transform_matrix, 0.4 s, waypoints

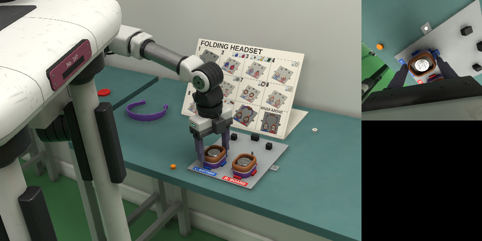R 480 -289 779, 0 0 -100, 78 -63 0, 74. Base. Camera -642 -601 1546, 82 29 -49, 27 -96 -10
matrix: 0.631 0.776 0.000 0.480 0.776 -0.631 -0.001 -0.289 -0.001 0.001 -1.000 0.779; gripper: 0.074
base: 0.000 0.000 0.000

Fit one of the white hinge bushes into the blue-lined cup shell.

matrix: 0.681 0.733 0.000 0.487 0.733 -0.681 -0.002 -0.261 -0.001 0.002 -1.000 0.812; gripper: 0.034
